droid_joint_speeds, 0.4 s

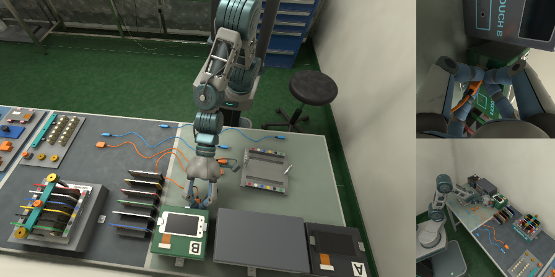R joints -49 58 17 127 -17 -15 25, 682 137 57, 79 15 -59, 56 -57 60, 4, tips 0 -15 151, 8 0 150, 0 8 150, -28 0 159. Torso joints 518. Base. Camera 822 217 689, -51 -18 -84, -34 94 0

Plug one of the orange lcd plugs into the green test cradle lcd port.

[-0.02, 0.11, -0.19, 0.24, -0.08, -0.04, -0.09, 1.00, 0.000, 0.000, 0.000, 0.000, 0.000, 0.000, 0.000, 0.000, 0.000, 0.000, 0.000, 0.000, 0.000, 0.000, 0.000, 0.000]
